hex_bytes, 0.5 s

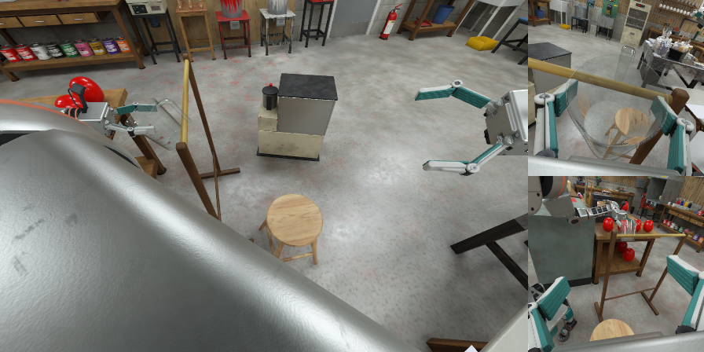R 309 248 308, -95 24 21, 11 -36 92, 144. L -366 393 538, 94 19 28, 29 -3 -96, 115. Camera 1379, 0 79 61, 100 0 0

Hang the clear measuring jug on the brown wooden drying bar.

80080080080080080000259B80C98C7DAB3E7AD448
